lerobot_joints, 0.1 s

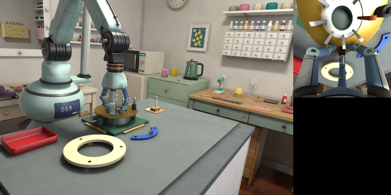R joints 7 30 101 1 44 -18, 500 -56 87, 0 0 -100, 98 18 0, 34, tips 0 -25 146, 22 13 146, -22 13 147. Torso joints 310. Base. Camera 1036 -553 334, -59 76 -25, 78 63 7
{"j1.pos": 6.5, "j2.pos": 30.2, "j3.pos": 100.8, "j4.pos": 1.2, "j5.pos": 43.7, "j6.pos": -17.5, "grip.pos": 24, "thumb_x.pos": 0.0, "thumb_y.pos": -25.5, "thumb_z.pos": 146.5, "index_x.pos": 21.7, "index_y.pos": 12.8, "index_z.pos": 146.5, "middle_x.pos": -21.6, "middle_y.pos": 12.8, "middle_z.pos": 146.5, "t1.pos": 309.7, "forward.pos": 0.0, "left.pos": 0.0, "turn_left.pos": 0.0}

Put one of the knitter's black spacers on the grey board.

{"j1.pos": 6.5, "j2.pos": 30.2, "j3.pos": 100.8, "j4.pos": 1.2, "j5.pos": 43.7, "j6.pos": -17.5, "grip.pos": 13, "thumb_x.pos": 0.0, "thumb_y.pos": -13.5, "thumb_z.pos": 146.5, "index_x.pos": 11.7, "index_y.pos": 6.8, "index_z.pos": 146.5, "middle_x.pos": -11.5, "middle_y.pos": 6.8, "middle_z.pos": 146.5, "t1.pos": 309.7, "forward.pos": -0.1, "left.pos": 0.0, "turn_left.pos": 0.0}
